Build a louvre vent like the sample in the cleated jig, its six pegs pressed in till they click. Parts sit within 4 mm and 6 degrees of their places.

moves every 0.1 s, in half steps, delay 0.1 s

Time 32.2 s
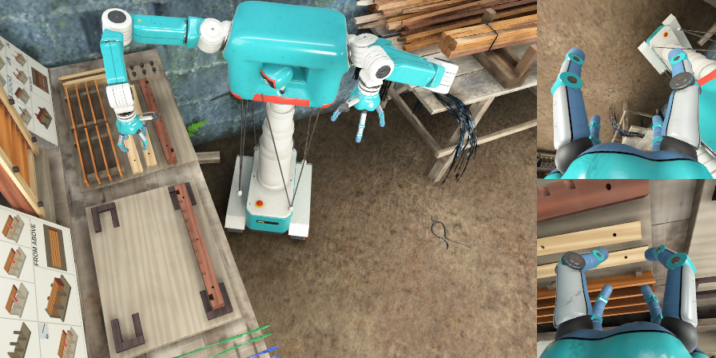C554 R400784493501600501443501418068t500460623i540500623m500541623r459500623e387720560 L578729468500600500401500513126t500573623i573500623m500427623r427500623e640705498

B506475452
R498498499 B506473465
L503498502 B505472479
R501496498 B504470490
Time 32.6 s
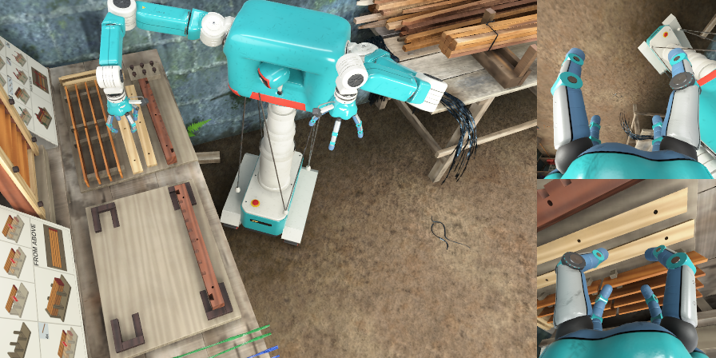C554 R389784511501600500431501427068t500460623i540500623m500541623r459500623e387720581 L562729461500600500404500528126t500573623i573500623m500427623r427500623e627705479

hold
hold
hold
L502498501
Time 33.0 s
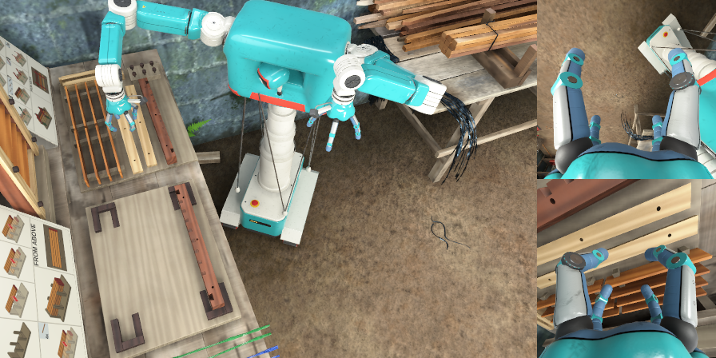C554 R389784511501600500431501428068t500460623i540500623m500541623r459500623e387720583 L561729460500600500404500529126t500573623i573500623m500427623r427500623e625705477

hold
R502498501
hold
hold
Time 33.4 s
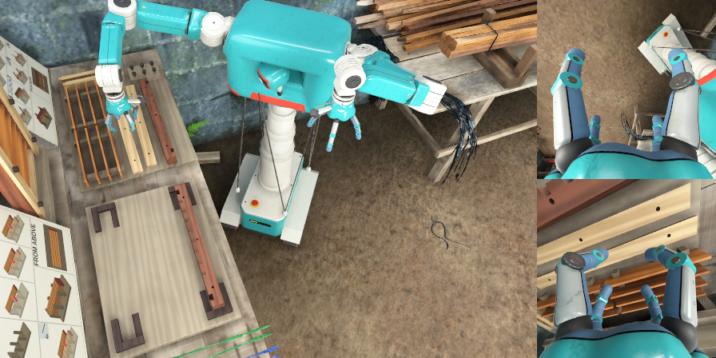C554 R389784511501600500431501428068t500460623i540500623m500541623r459500623e387720583 L562729460500600500404500529126t500573623i573500623m500427623r427500623e625705477

R511500517500494500500 B500500500
R526502537500486500500
R542504561499478502500
R555506574499472502500
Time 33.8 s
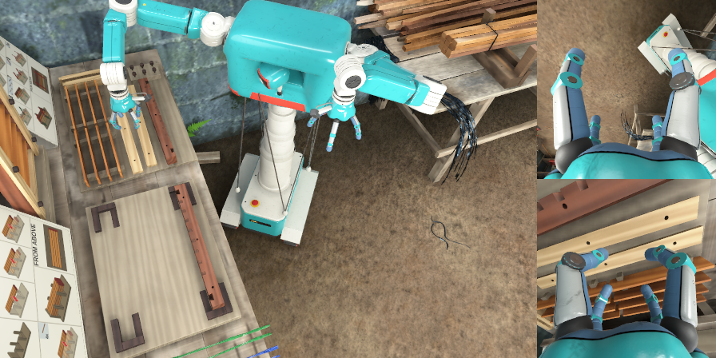C554 R393785516501600500436501423068t500460623i540500623m500541623r459500623e388719586 L562729460500600500404500528126t500573623i573500623m500427623r427500623e625705477

R562510582500468500500
R561510584500468500500
R551514573500472500500
R540518556500480500500
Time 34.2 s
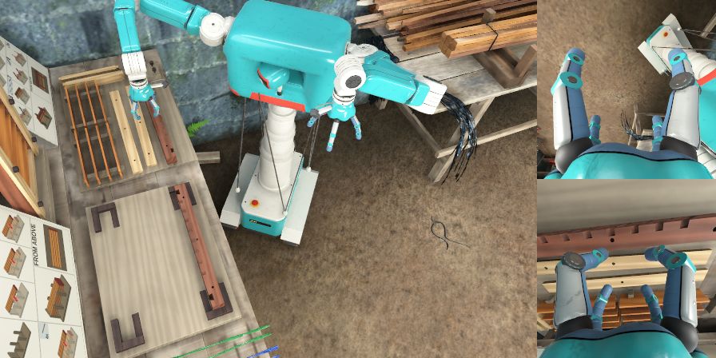C554 R405787533500600500455500410068t500460623i540500623m500541623r459500623e391712599 L562729460500600501404500528126t500573623i573500623m500427623r427500623e625705477

R522522530500490500500
R508522511
R501514503
hold
